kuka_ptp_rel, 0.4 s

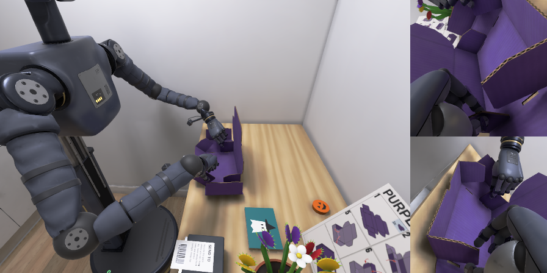R joints 27 34 -48 101 67 -51 -50, 480 -53 80, 23 15 -96, 9 98 17, 14, tips 15 27 124, 15 66 125, 6 44 74, -10 40 66, -21 39 59. L joints 18 40 -35 92 77 -39 -79, 545 183 48, 51 -7 -86, -15 98 -16, 0, tips 15 -42 122, 17 -54 123, 7 -45 63, -10 -43 56, -22 -42 51. Torso joints 788. Base. Camera 520 -613 660, -6 82 -57, 100 5 -4

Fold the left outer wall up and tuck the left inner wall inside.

R: PTP_REL {A1 -0.23, A2 -0.11, A3 -0.09, A4 -0.35, A5 -0.01, A6 0.32, A7 -0.38}
R: GRIP(12.7)
R: SET_thumb({thumb_x 0.1, thumb_y 2.1, thumb_z 0.3})
R: SET_index({index_x 0.2, index_y -3.1, index_z 0.3})
L: SET_thumb({thumb_x 1.3, thumb_y 0.0, thumb_z 0.0})
